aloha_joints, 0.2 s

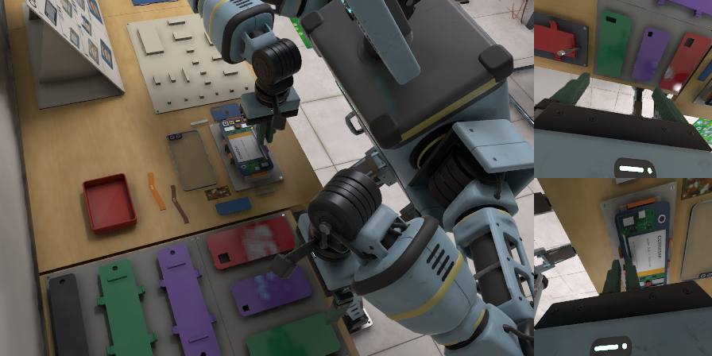R joints 135 25 -90 134 -78 87 18, 318 -65 46, 1 -1 -100, 100 1 1, 9. L joints 135 69 -73 123 110 -111 58, 391 327 152, 0 0 -100, 0 -100 0, 110. Torso joints 317. Base. Camera 654 612 867, -29 -55 -79, -93 35 9
[2.359, 1.206, -1.268, 2.145, 1.926, -1.940, 1.018, 1.00, 2.365, 0.429, -1.565, 2.333, -1.368, 1.517, 0.316, 0.08, 0.317, 0.000, 0.000, 0.000]

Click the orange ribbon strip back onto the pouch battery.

[2.359, 1.206, -1.269, 2.144, 1.926, -1.940, 1.018, 1.00, 2.374, 0.432, -1.545, 2.281, -1.344, 1.540, 0.252, 0.09, 0.317, 0.000, 0.000, 0.000]
